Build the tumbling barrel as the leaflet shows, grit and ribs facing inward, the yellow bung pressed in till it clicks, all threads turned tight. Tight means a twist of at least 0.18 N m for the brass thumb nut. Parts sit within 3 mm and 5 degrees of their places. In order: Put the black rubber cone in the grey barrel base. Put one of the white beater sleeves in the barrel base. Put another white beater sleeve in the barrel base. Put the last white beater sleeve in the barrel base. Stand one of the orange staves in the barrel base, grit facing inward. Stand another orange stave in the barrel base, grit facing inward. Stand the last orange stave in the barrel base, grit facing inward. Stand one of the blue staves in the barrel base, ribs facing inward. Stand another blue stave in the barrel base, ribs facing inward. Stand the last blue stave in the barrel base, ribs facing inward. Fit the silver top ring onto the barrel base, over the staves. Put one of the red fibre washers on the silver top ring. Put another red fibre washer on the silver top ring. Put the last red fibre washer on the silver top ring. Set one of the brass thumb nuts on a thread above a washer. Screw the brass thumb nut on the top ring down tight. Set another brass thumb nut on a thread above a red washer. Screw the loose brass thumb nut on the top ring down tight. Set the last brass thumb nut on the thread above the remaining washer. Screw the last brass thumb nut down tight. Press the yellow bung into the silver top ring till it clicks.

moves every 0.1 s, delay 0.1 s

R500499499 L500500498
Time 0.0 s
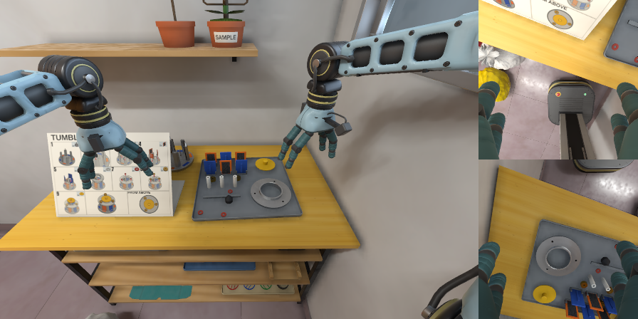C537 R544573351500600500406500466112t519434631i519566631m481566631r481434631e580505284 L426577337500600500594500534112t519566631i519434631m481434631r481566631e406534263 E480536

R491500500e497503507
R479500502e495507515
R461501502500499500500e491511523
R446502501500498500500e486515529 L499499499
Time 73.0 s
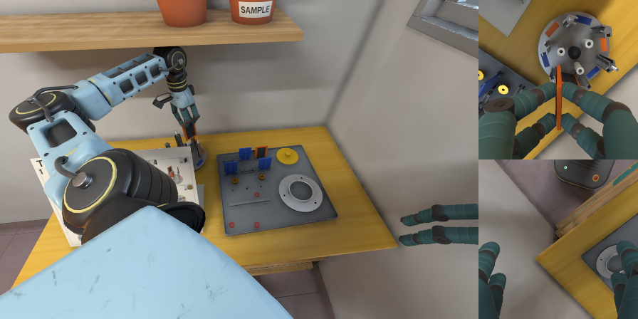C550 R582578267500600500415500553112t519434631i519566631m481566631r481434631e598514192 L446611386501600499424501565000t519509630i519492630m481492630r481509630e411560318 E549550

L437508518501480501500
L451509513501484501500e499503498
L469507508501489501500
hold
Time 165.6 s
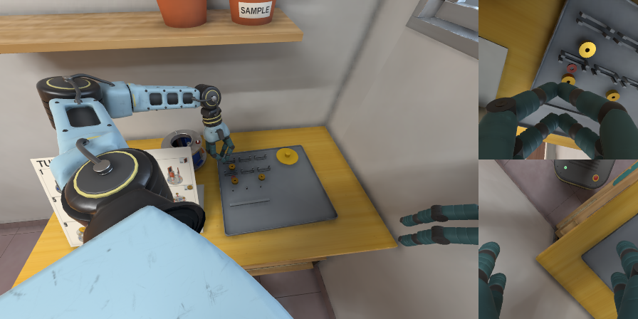C550 R582579267500600500415500553112t519434631i519566631m481566631r481434631e598514192 L479631365518596476581500559000t518505630i519493630m481495630r481506630e416556325 E549550

L431485549500478501500
L432487549500478501500
L431489549500477501500t500498500i500504499m500503499r500497499
L432492548500478501500r500498499
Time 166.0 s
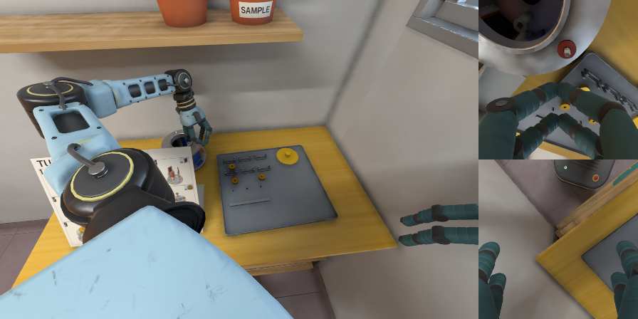C550 R582578267500600500415500553112t519434631i519566631m481566631r481434631e598514192 L458626380523595480565500576000t518505630i519493630m481495630r481507630e415556323 E549550

L433496547501478501500t500498499
L441502542501480501500i500504498
L454508533501484501500
L468510522501488501500
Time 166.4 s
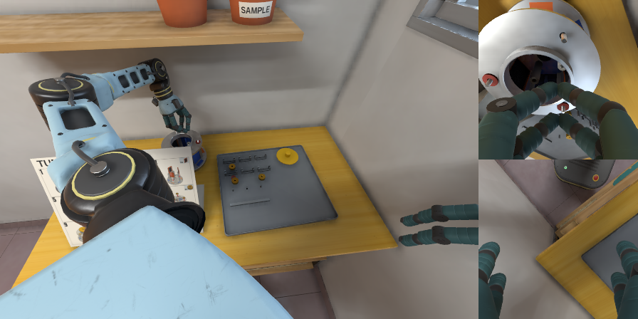C550 R582578267500600500415500553112t519434631i519566631m481566631r481434631e598514192 L439626394527595485546501589000t518506631i519493631m481494631r481507630e420556328 E549550

L482507512
hold
hold
hold
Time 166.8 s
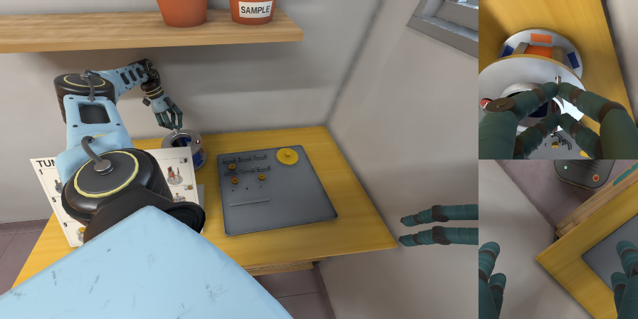C550 R582578267500600500415500553112t519434631i519566631m481566631r481434631e598514192 L433628398527595488539501592000t518506630i519493631m481494631r481507630e423556331 E549550

Lt500498499
hold
L504495496501503500500t500499500i500502499m500502499r500498499
L511487490501507500500t500504500i500497500m500497500r500503500
L524483479502513500500t500510500i500491500m500491500r500508500
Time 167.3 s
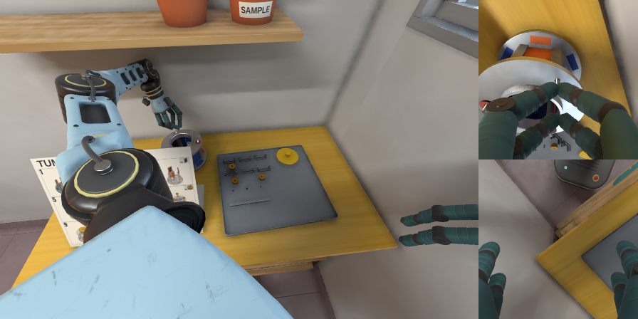C550 R582578267500600500415500553112t519434631i519566631m481566631r481434631e598514192 L433628398527596488540500592000t518506631i519493631m481494631r481508630e422556330 E549550

L539485466503519501500t500511500i500490500m500489500r500509500e474501475
L552492456504524501500r500507501
L560500450505527501500i500496500
L564507447504528501500t500501500m500498500
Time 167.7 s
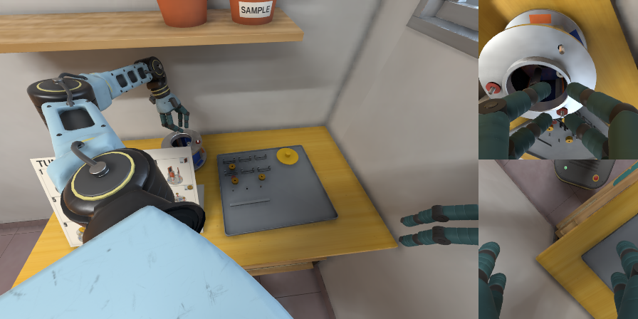C550 R582578267500600500415500553112t519434631i519566631m481566631r481434631e598514192 L445624389523596486557498582018t518517631i519483631m481484631r481516631e414556323 E549550

L565513446504529501500t500499500i500501500
L565517445503529501500i500501500
L565521445503529502500
L564524445503529502500
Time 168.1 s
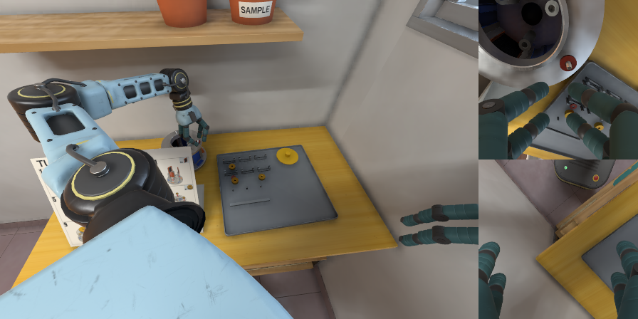C550 R582578267500600500415500553112t519434631i519566631m481566631r481434631e598514192 L464628374517597485579496562017t518517631i519483631m481483631r481517631e413555321 E549550

L563527446503529502500m500501500
L561530447503529503500
L559533450503528503500
L550534456503525503500
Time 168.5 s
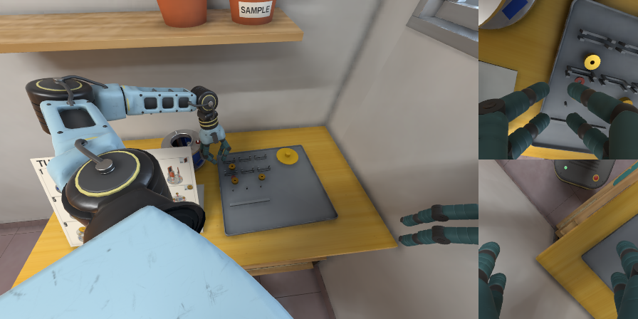C550 R582578267500600500415500553112t519434631i519566631m481566631r481434631e598514193 L483636359508599485594498535017t518516631i519484631m481484631r481517631e420556328 E549550

L538533466503520502500
L524526477502514501500
L513516487
L505507494500504500500
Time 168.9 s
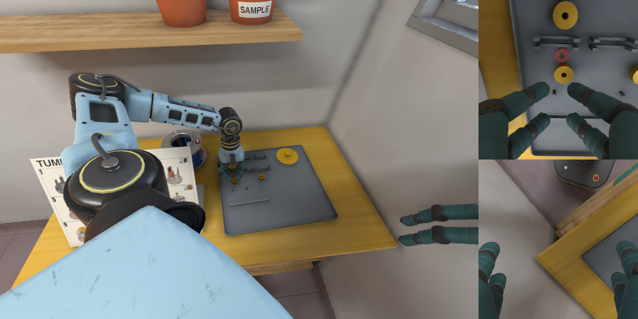C550 R582578267500600500415500553112t519434631i519566631m481566631r481434631e597514192 L494646349502599487599500515017t518516631i519484631m481484631r481517631e428558334 E549550

hold
L500501498500501500500
hold
hold
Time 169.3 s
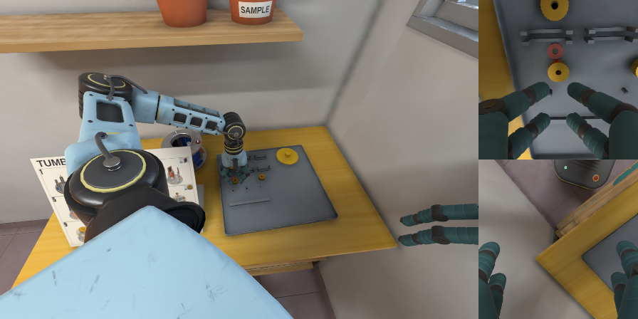C550 R582578267500600500415500553112t519434631i519566631m481566631r481434631e597514192 L495647348502599486599500512017t518516631i519484631m481484631r481517631e429558335 E549550

hold
L499505499t500499500i500502500m500502500r500496499
L499511500t500496499i500507498m500507498r500491497
L499511500t500499500i500502500m500502500r500497499
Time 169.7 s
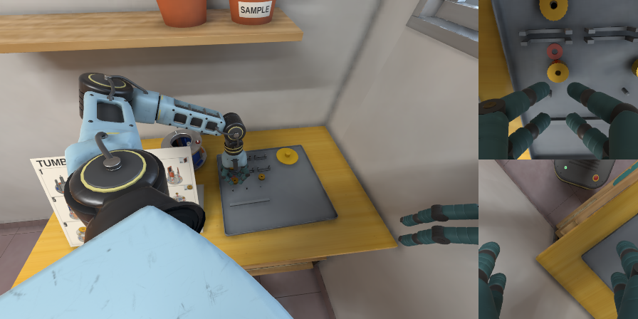C550 R582578267500600500415500553112t519434631i519566631m481566631r481434631e597514193 L495649348502599486599500512014t518515630i519486631m481486630r481514630e430558335 E549550

Lt500496499i500506498m500506498r500494498
Lt500500501i500501500m500500501r500500501
Li500498501m500498501r500503501
hold
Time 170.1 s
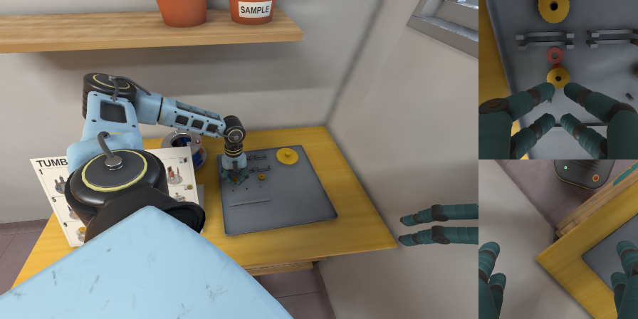C550 R582578267500600500415500553112t519434631i519566631m481566631r481434631e597514192 L495651349502599486599500512009t518514631i519488630m481488630r481511630e430559335 E549550

Lt500501500
L500500499
L500505499
L500510499
L500512499
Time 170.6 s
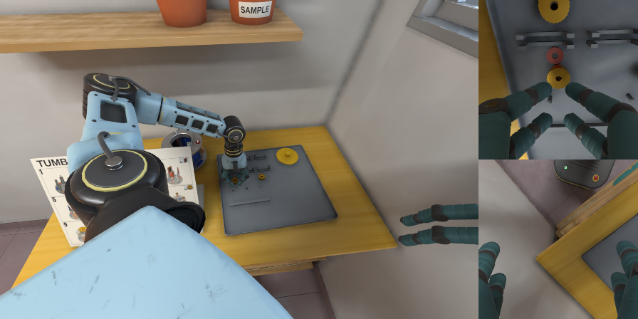C550 R582578267500600500415500553112t519434631i519566631m481566631r481434631e597514192 L495651349502599486599500512013t518515631i519486631m481486631r481514631e431559336 E549550

L501511499
L505507500
L511503500
L515501501
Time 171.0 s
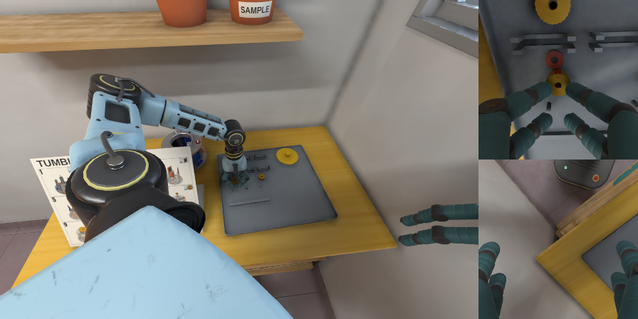C550 R582578267500600500415500553112t519434631i519566631m481566631r481434631e597514192 L496655349502599486599500512013t518515631i519485631m481486631r481514631e433560337 E549550

L518501501
L519501501
L519500501
L518499501
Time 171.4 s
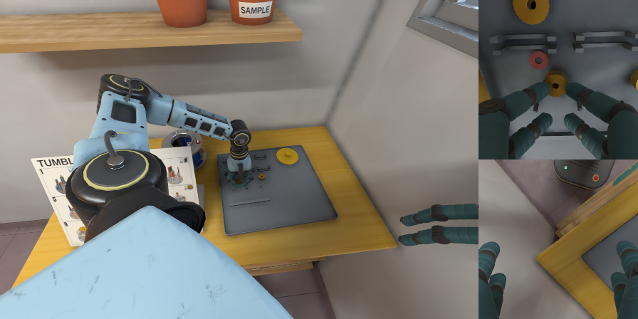C550 R582578267500600500415500553112t519434631i519566631m481566631r481434631e598514193 L501655350502599487599500512014t518515631i519484631m481486631r481514631e437561339 E549550

L516496501i500502500
L510487501
L501480501502499500500
L486480504505499501500
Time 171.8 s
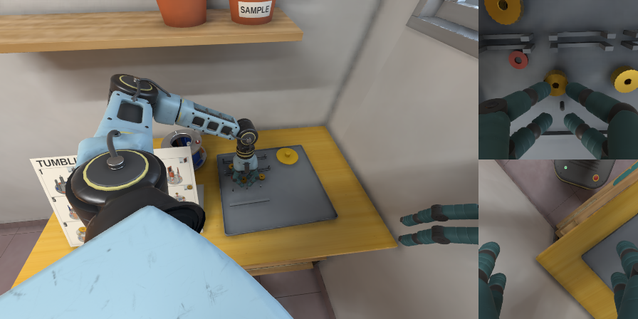C550 R582578267500600500415500553112t519434631i519566631m481566631r481434631e597514192 L505653350502599486599500512013t518515631i519486631m481486631r481514631e439561339 E549550

L473486506509498501500
L466493508511498501500
L468497508511499501500i500499500
L477498506
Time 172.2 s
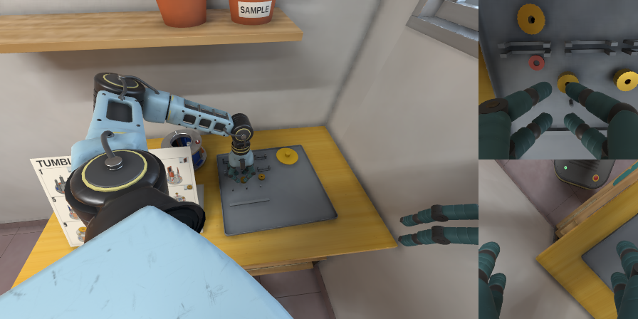C550 R582578267500600500415500553112t519434631i519566631m481566631r481434631e597514192 L498649353501600495599499514013t518515631i519486631m481486631r481514631e431559336 E549550

L487499503504500501500
hold
hold
hold
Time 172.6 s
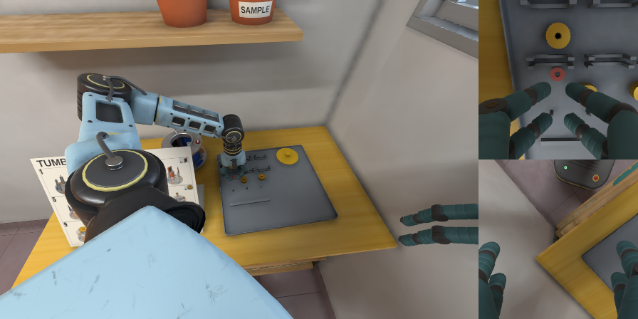C550 R582578267500600500415500553112t519434631i519566631m481566631r481434631e597514193 L494649354500600500599500514013t518515631i519485631m481486631r481514631e428558334 E549550

hold
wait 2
L500507499
L500515499
L500520498
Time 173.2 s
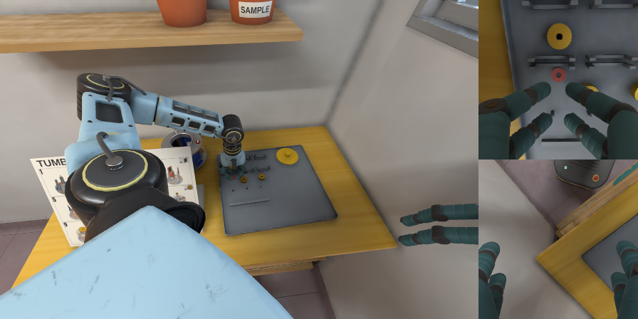C550 R582578267500600500415500553112t519434631i519566631m481566631r481434631e597514193 L494650354500600500599500514014t518515631i519485631m481486631r481514631e429559335 E549550

L500521498
L500519498
L500516499
L499511498
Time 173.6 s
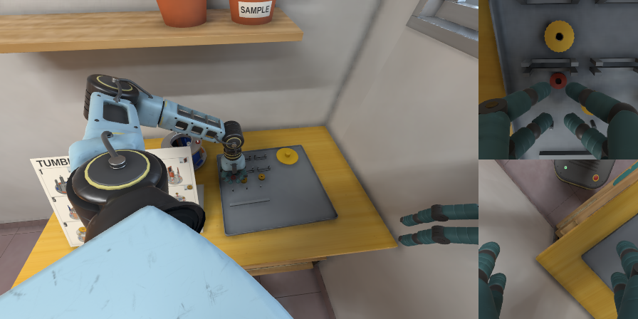C550 R582578267500600500415500553112t519434631i519566631m481566631r481434631e597514192 L494656354500600500599500514014t518515631i519485631m481486631r481514631e432560336 E549550

hold
hold
L500500499
hold
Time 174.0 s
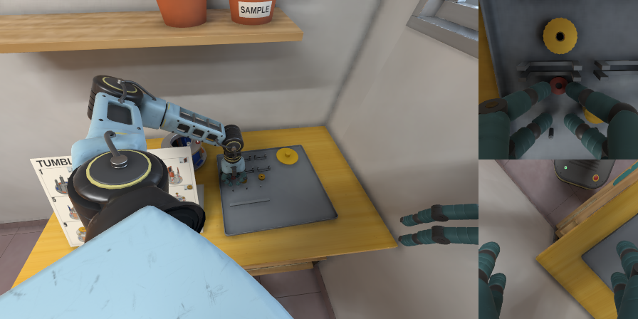C550 R582578267500600500415500553112t519434631i519566631m481566631r481434631e597514192 L494659354500600500599500514014t518515631i519485631m481486631r481514631e432561336 E549550

hold
Lt500496500i500505500m500504500r500496500
hold
Lt500496500i500505500m500504500
Lt500495500i500505500m500505500r500496500
Li500505500r500496500
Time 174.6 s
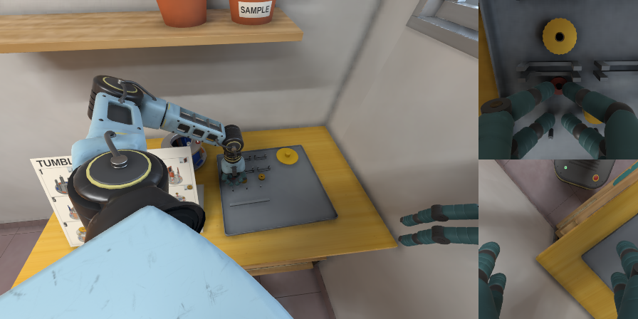C550 R582578267500600500415500553112t519434631i519566631m481566631r481434631e597514192 L494658354500600500599500514005t518511631i519490631m481490631r481510631e432561336 E549550

Lt500495500i500505500m500505500
Lt500500499i500500499m500504500r500496500
Lt500497498i500504498m500502499r500499499
Lt500494497i500509496m500506497r500494497
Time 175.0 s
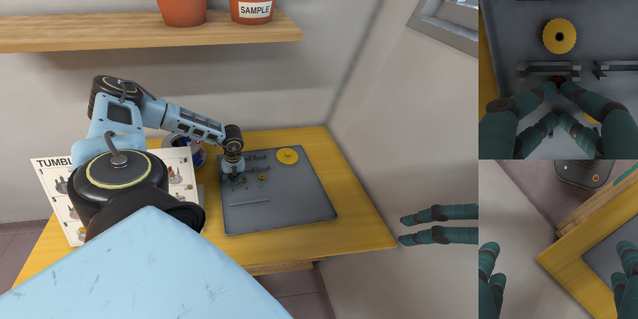C550 R582578267500600500415500553112t519434631i519566631m481566631r481434631e597514193 L494658354500600500599500514003t518509631i519491631m481494631r481508631e432561336 E549550

Lt500492497i500512495m500509495r500491496
L500498499
L500494499
L500487499
L500474499
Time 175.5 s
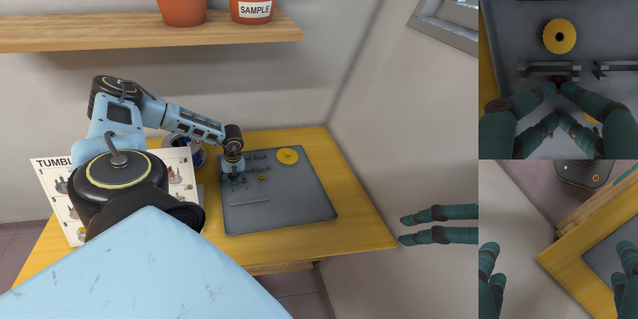C550 R582578267500600500415500553112t519434631i519566631m481566631r481434631e597514192 L494657354500600500599500514002t518509631i519491632m481495630r481507630e432560336 E549550

L498462500500499500500
L487451507500496501500
L474446516500493501500
L459449527500490501500
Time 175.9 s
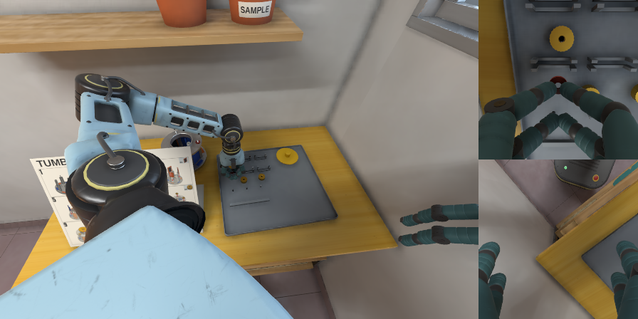C550 R582578267500600500415500553112t519434631i519566631m481566631r481434631e597514192 L491645356500600500599500517002t518509631i519491632m481495630r481507630e425557332 E549550

L448455535500489500500e467491472
L440464540500488500500e470494473
L437469543500488500500e474497476
L435474544500488500500e480499480
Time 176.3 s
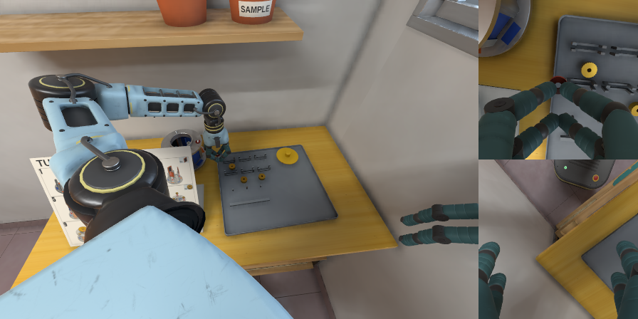C550 R582578267500600500415500553112t519434631i519566631m481566631r481434631e598514192 L475632368500600500596500529002t518509631i519491632m481495630r481507630e415554324 E549550

L434478544500488501500e486499486
L433482545500488501500e491499491
L432486545500488501500e496499496
L433491545501488500500e501500501
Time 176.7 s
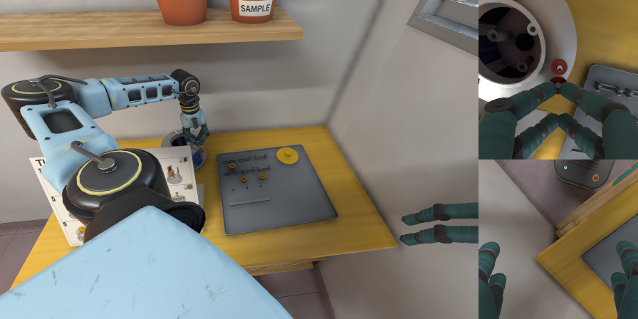C550 R582578267500600500415500553112t519434631i519566631m481566631r481434631e598514192 L455626381500600500592500540002t518509631i519491632m481495630r481507630e412554320 E549550

L436497542501488501500e506501506
L447505534501490501500e509502509
L461511525501492501500
L477511514
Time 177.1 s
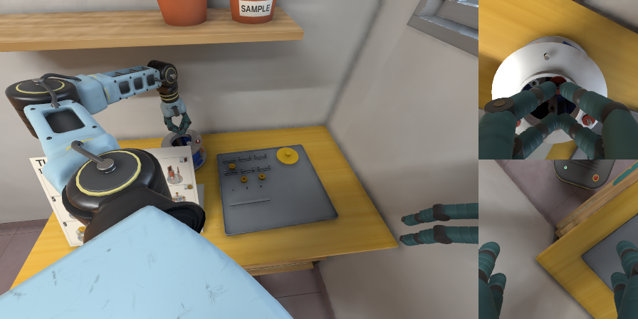C550 R582578267500600500415500553112t519434631i519566631m481566631r481434631e598514192 L438626393501600499586500550002t518509631i519491632m481495630r481507630e414554322 E549550

hold
hold
hold
hold
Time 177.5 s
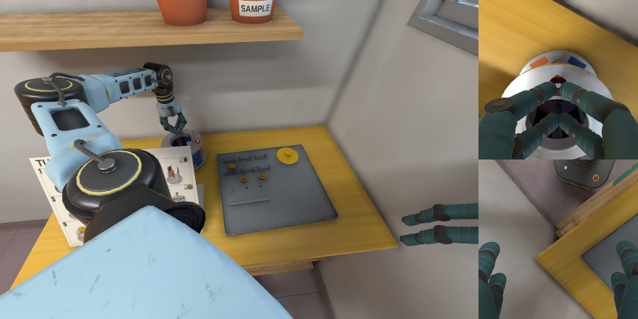C550 R582578267500600500415500553112t519434631i519566631m481566631r481434631e598514192 L435628395500600500585500552002t518509631i519491632m481495630r481507630e415554323 E549550

hold
L500500499
L500502499
L500504499
L500506499
L500506499
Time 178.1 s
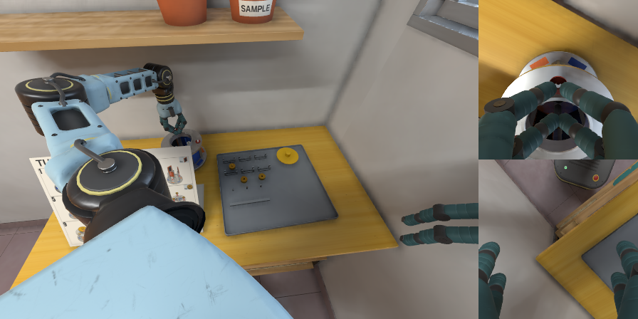C550 R582578267500600500415500553112t519434631i519566631m481566631r481434631e598514192 L435629395500600500585500552002t518509631i519491632m481495630r481507630e415554323 E549550

L500507499
L500506498
L500505498
hold
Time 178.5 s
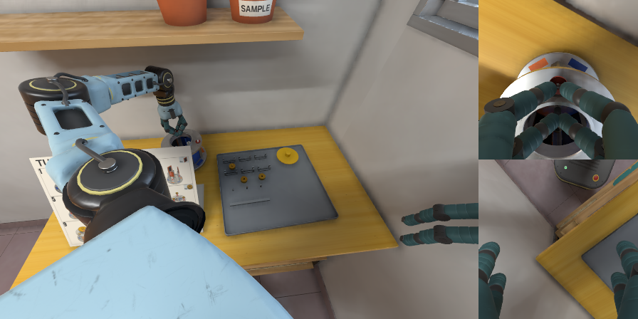C550 R582578267500600500415500553112t519434631i519566631m481566631r481434631e598514192 L435632395500600500585500552002t518509631i519491632m481495630r481507630e415554324 E549550

hold
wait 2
Lt500495498i500509496m500505497r500495497
Lt500500499i500502498m500498499r500501499
Lt500504500i500496500m500492501r500507501
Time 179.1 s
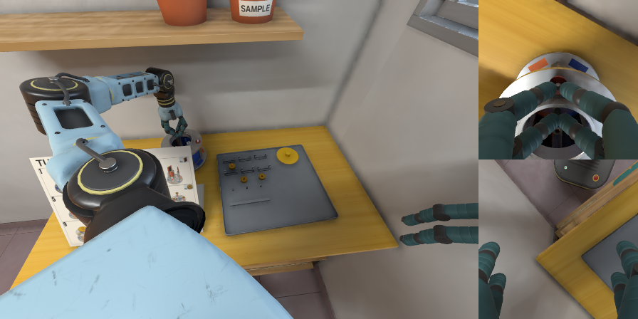C550 R582578267500600500415500553112t519434631i519566631m481566631r481434631e598514192 L435632395500600500585500552003t518509631i519491631m481494630r481507630e415554324 E549550

Lt500505500i500495500m500492501r500507501
Lt500505500i500495500r500506501
hold
Lt500501500i500499500
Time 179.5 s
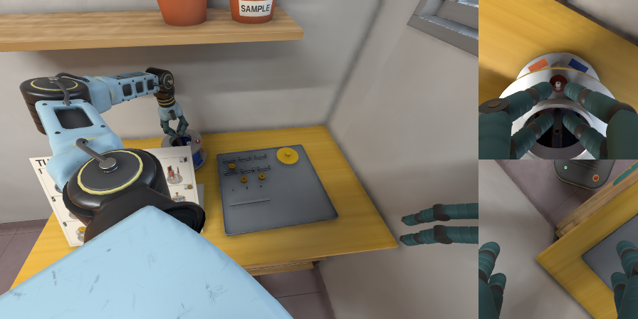C550 R582578267500600500415500553112t519434631i519566631m481566631r481434631e598514192 L435632395500600500585500552013t518515631i519486631m481486631r481514631e415554324 E549550

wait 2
L502487498499502500500t500509500i500491500m500490500r500509500
L508477495497504500500
L527473486492509500500m500492500r500508500
L546478476487513500500
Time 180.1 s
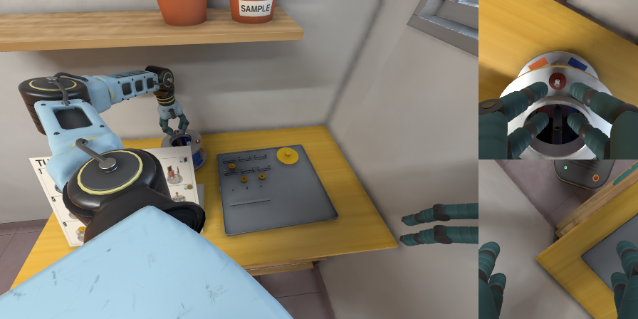C550 R582578267500600500415500553112t519434631i519566631m481566631r481434631e598514192 L436629394500600499586501550027t518522631i519479631m481478631r481521631e415554324 E549550

L563488469483517499500
L572497465480519498500
L575505463479521497500
L576511462478521496500e540505529
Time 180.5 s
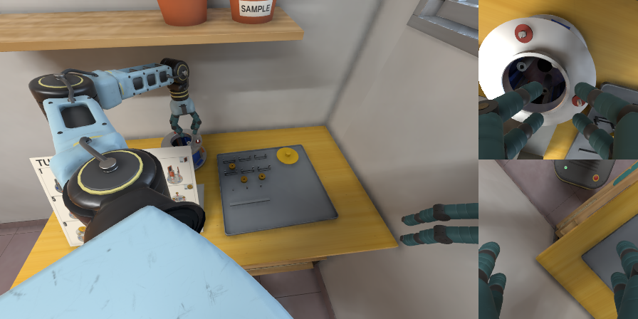C550 R582578267500600500415500553112t519434631i519566631m481566631r481434631e598514192 L454625386499598482594507534031t518524631i519477631m481476631r481524631e422555330 E549550

L575517462478520495500e546507530
L573524463478520494500e553508529
L568532466479519493500
L561539470480517492500
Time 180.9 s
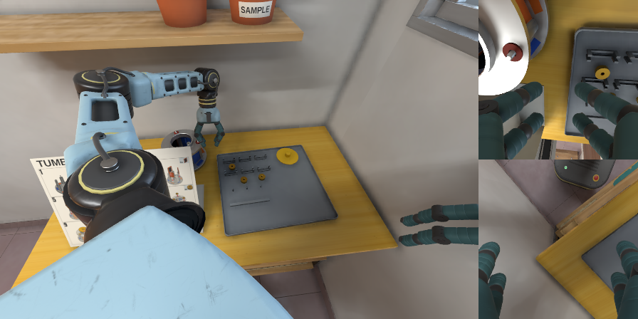C550 R582578267500600500415500553112t519434631i519566631m481566631r481434631e598514192 L476631374497592460599508511031t518524631i519477631m481476631r481524631e436558338 E549550

L545541477484514493500
L529538484487511494500
L515527490
L506515495496504497500
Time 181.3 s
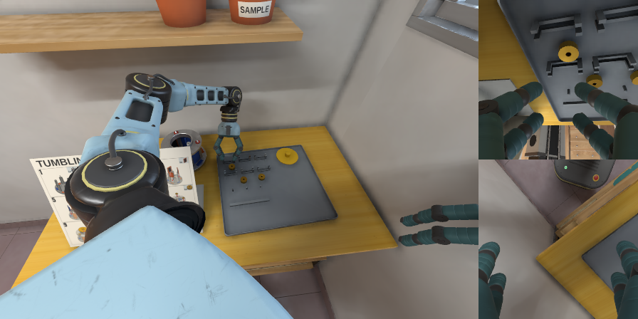C550 R582578267500600500415500553112t519434631i519566631m481566631r481434631e597514192 L490643368496584445600502495031t518524631i519477631m481476631r481524631e451564342 E549550

L502506497499501498500
hold
hold
hold
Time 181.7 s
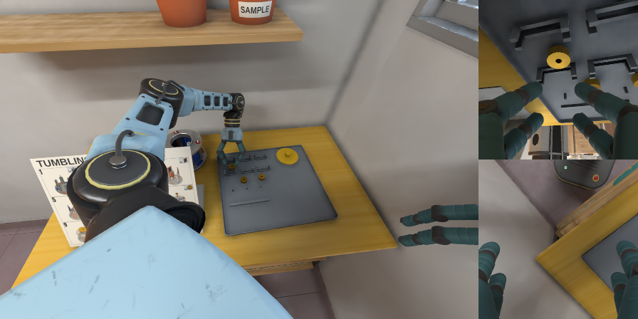C550 R582578267500600500415500553112t519434631i519566631m481566631r481434631e597514192 L491646367497582443600499493031t518524631i519477631m481476631r481524631e453565343 E549550

L500506500
L500514501501500501500
L500519501
L500520501
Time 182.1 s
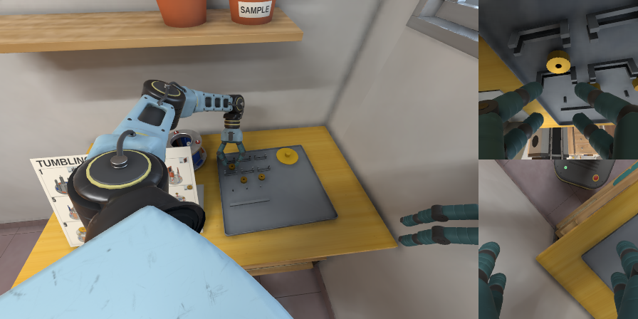C550 R582578267500600500415500553112t519434631i519566631m481566631r481434631e597514192 L491649368496583444600500493031t518524631i519477631m481476631r481524631e455567343 E549550

L500519500
L500516499
L500511498
hold
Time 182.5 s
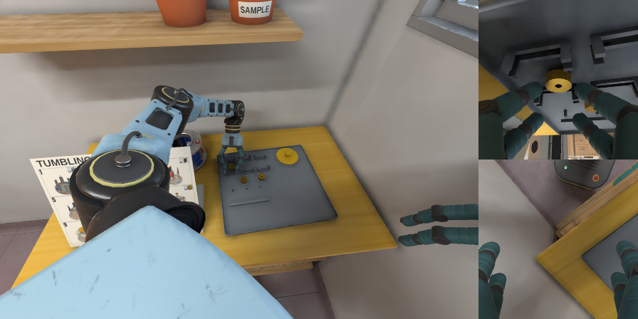C550 R582578267500600500415500553112t519434631i519566631m481566631r481434631e597514192 L491654368496583444600500493031t518524631i519477631m481476631r481524631e458570342 E549550

hold
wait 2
Lt500495500i500505500m500505500r500495500
Lt500490500
Lt500496500i500505500m500505500r500495500
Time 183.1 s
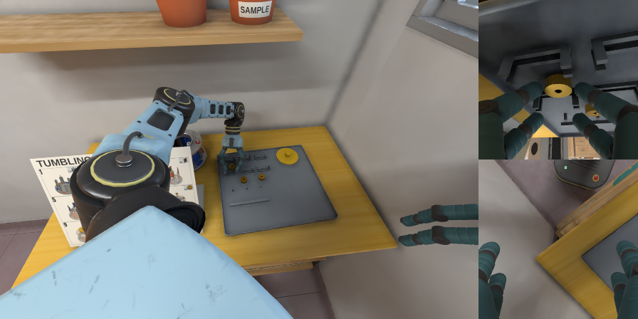C550 R582578267500600500415500553112t519434631i519566631m481566631r481434631e597514192 L491655368496583444600500493026t518521631i519479631m481478631r481522631e458571342 E549550

Lt500501500i500502500m500505500r500495500
L499499499t500499500m500503500r500497500
Lt500493498i500508497m500507497r500493497
Lt500488496i500516494m500513494r500487494
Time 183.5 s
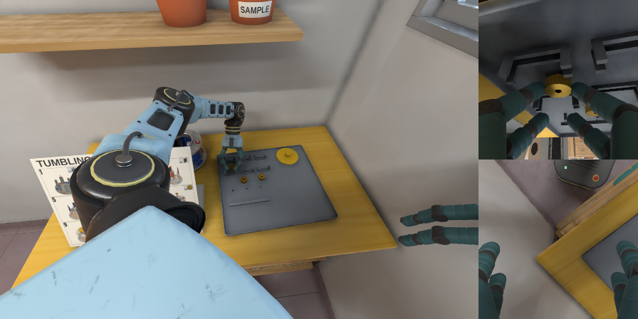C550 R582578267500600500415500553112t519434631i519566631m481566631r481434631e597514192 L491655368496583444600500493023t518519631i519480631m481483631r481517631e458571342 E549550

Lt500486494i500521491m500517492r500483492
L500497498t500487495
L500488498i500521492m500508497r500492497
L499477499500502500500
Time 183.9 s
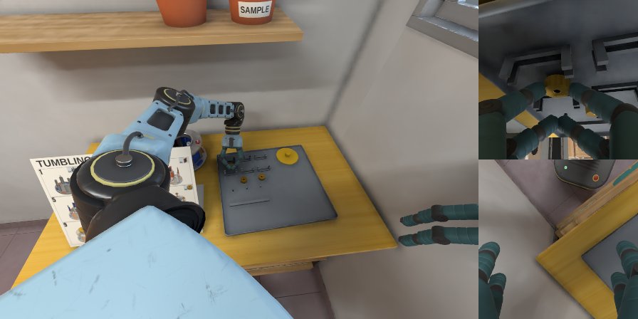C550 R582578267500600500415500553112t519434631i519566631m481566631r481434631e597514192 L491655368496583444600500493019t518516630i519481631m481494626r481506626e457570342 E549550

L493470504500512500500
L487467509500525500500
L479468514500538500500
L475469517500547500500
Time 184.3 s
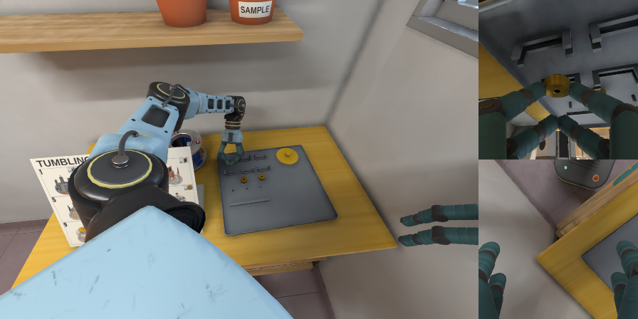C550 R582578267500600500415500553112t519434631i519566631m481566631r481434631e597514192 L489647370489583445598500479019t518516630i519481631m481494627r481506627e456566343 E549550

L472469518499552501500
L470470519499554501500e497482502
L469469519500555501500e489479502
L469470519500555501500
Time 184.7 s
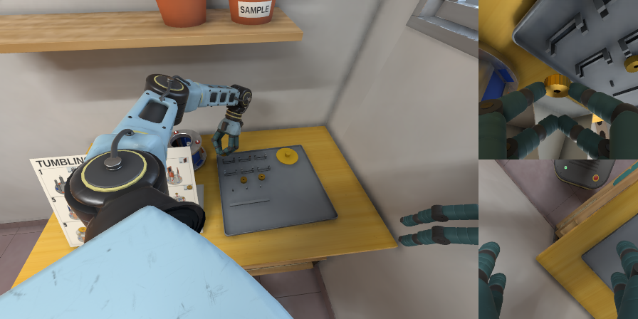C550 R582578267500600500415500553112t519434631i519566631m481566631r481434631e597514192 L480638376463583458574500433019t518516630i519481631m481494627r481506627e455561344 E549550

L469470519500554501500
L471472517500552501500
L475476514500544501500
L481481511500534501500
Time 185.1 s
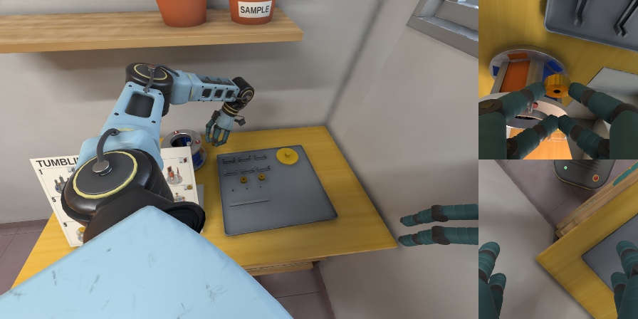C550 R582578267500600500415500553112t519434631i519566631m481566631r481434631e597514192 L470629383446583485527500404019t518516630i519481631m481494627r481506627e445556342 E549550

L488488506500522500500
hold
hold
L499498499
